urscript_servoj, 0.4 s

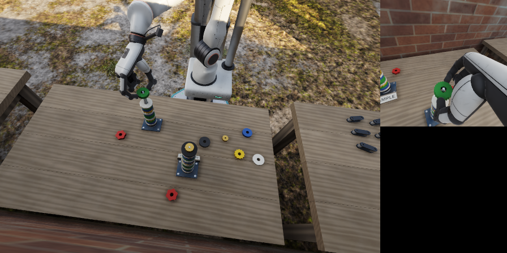R joints 51 -18 120 22 56 -34, 457 -250 259, 28 32 -90, 76 -65 0, 28, tips 22 33 157, 23 100 160, 9 64 89, -14 61 79, -31 60 72. Torso joints 357. Base. Camera 922 -24 853, -49 -2 -87, -11 99 4
servoj([0.8883, -0.3170, 2.1026, 0.3814, 0.9719, -0.5979])
rq_move(203)
set_thumb([0.022, 0.033, 0.157])
set_index([0.023, 0.100, 0.160])
set_middle([0.009, 0.064, 0.089])
set_ring([-0.014, 0.061, 0.079])
set_little([-0.031, 0.060, 0.072])
set_torso([0.357])
set_base([0.000, 0.000, 0.0000])

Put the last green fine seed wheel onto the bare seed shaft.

servoj([0.8874, -0.3115, 2.1377, 0.4162, 0.9309, -0.6200])
rq_move(232)
set_thumb([0.022, 0.040, 0.156])
set_index([0.024, 0.093, 0.158])
set_ring([-0.014, 0.061, 0.080])
set_little([-0.031, 0.059, 0.072])
